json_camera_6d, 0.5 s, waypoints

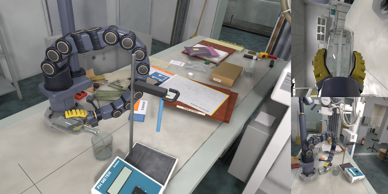R -277 96 791, -90 26 -35, -2 77 64, 61. Camera 656, 6 -82 -57
{"arm": {"position": [-0.277, 0.096, 0.791], "rotation": [-0.436, -0.580, 0.688, -0.023, 0.771, 0.636], "gripper": 0.061}}

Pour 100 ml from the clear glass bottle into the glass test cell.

{"arm": {"position": [-0.277, 0.093, 0.789], "rotation": [-0.434, -0.591, 0.680, -0.042, 0.768, 0.639], "gripper": 0.052}}
